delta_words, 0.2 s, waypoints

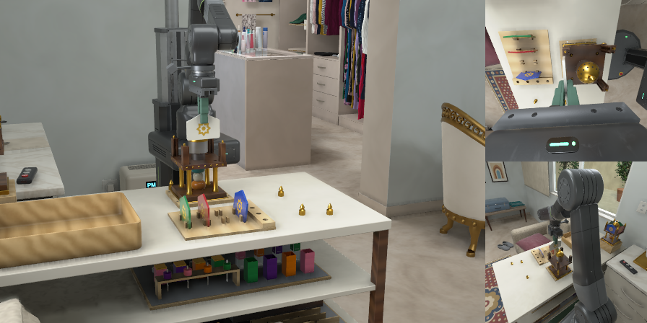R -111 315 1704, 0 100 -1, -38 1 92, 4. Base. Camera 564, 0 25 97, 100 0 0

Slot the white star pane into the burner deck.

R down 4 away 2 tipaway 0 close 4 B500500500
